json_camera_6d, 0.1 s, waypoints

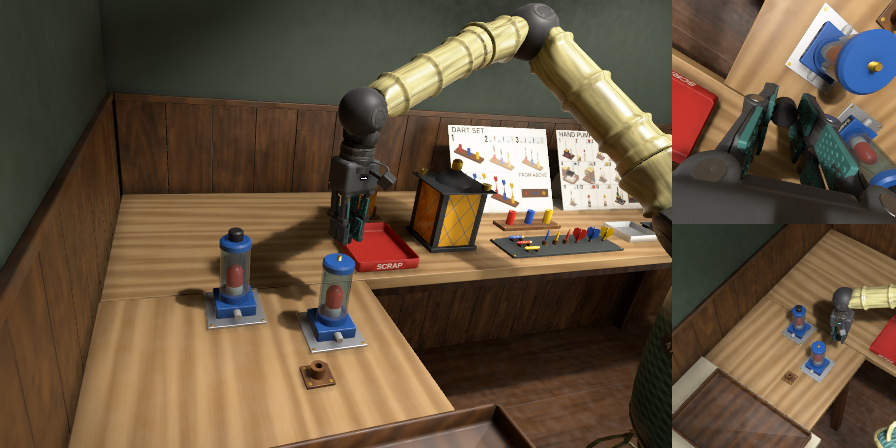R 20 12 894, -12 90 41, -80 16 -58, 24. Camera 550, 11 -90 -41
{"arm": {"position": [0.020, 0.012, 0.894], "rotation": [0.591, 0.396, -0.703, -0.798, 0.158, -0.582], "gripper": 0.024}}

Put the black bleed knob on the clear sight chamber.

{"arm": {"position": [0.014, 0.004, 0.850], "rotation": [0.877, 0.288, -0.385, -0.466, 0.312, -0.828], "gripper": 0.014}}
